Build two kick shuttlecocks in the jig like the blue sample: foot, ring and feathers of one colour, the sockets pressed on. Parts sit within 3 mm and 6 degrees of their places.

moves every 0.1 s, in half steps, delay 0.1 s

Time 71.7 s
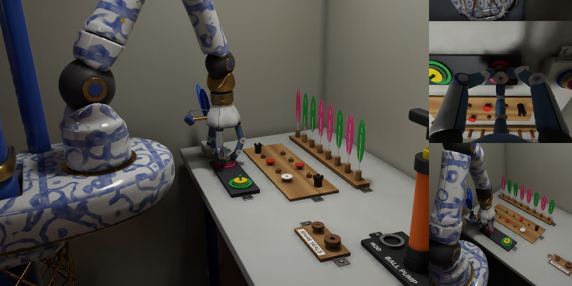C521 R500607517500600499525500597024t500480647i518510646m482510647e471473490

hold
Rt500498500i502501500m499501500
Rt500498500i502501500m498501500
Rt500497500i502502500m497502500
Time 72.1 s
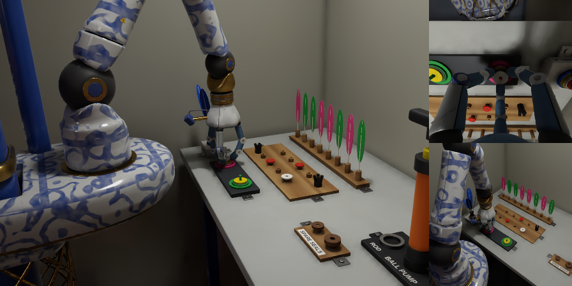C521 R499607517500600500525500597026t500479647i519511647m482510646e471473490

Rm498501500
Ri501501500
R501494498t500499500
R501484498
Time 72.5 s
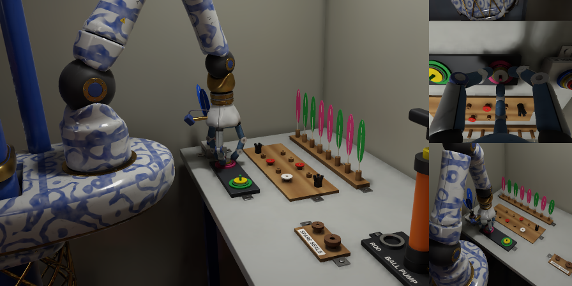C521 R499607517500600500525500597032t500476647i521512647m480512646e471473490

R507474492
R522468482
R544474468
R564488454
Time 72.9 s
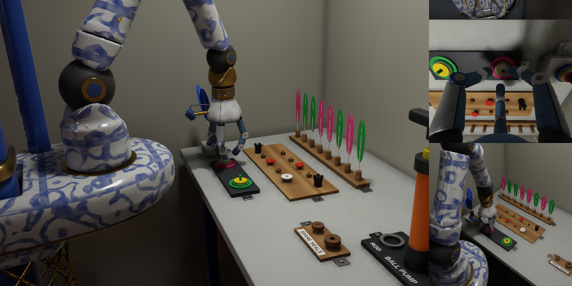C521 R501602515500600500525500597032t500475647i521512647m480512646e469470487

R575498443
R578500440
R578500440
R580500440
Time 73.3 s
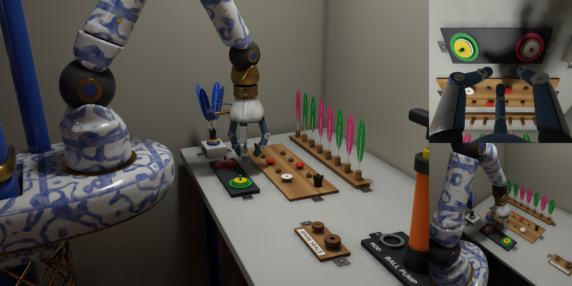C521 R516601504500600500525500597032t500475647i521512647m480512646e475472480

R575500443
R567500448
R551500461
R533500476
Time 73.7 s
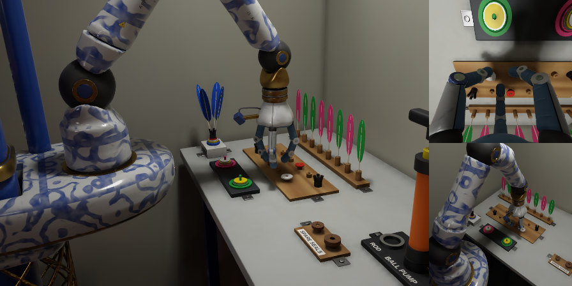C521 R532601492499600500525500597032t500475647i521512647m480512646e483476474

R518498487
R508500495
R505500498
hold
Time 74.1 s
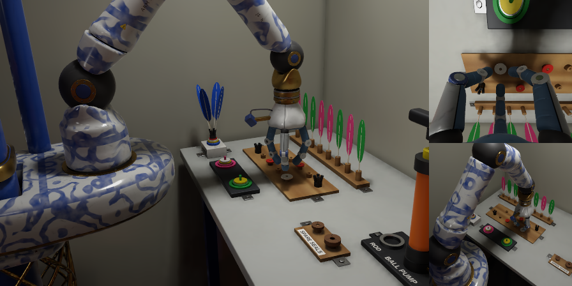C521 R537601489500600500525500597032t500475647i521512647m480512646e485478472

hold
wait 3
R498508499
R498518499
R499530502
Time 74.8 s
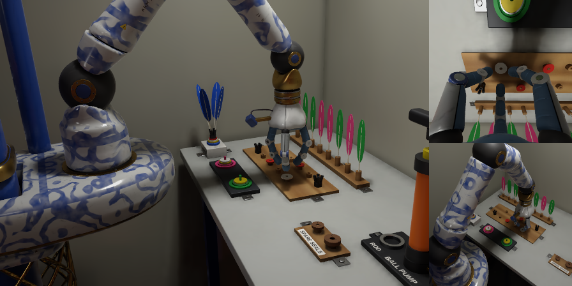C521 R537601489500600500525500597032t500475647i521512647m480512646e485478472

R499536502
R500532500
R500522500
R500512500
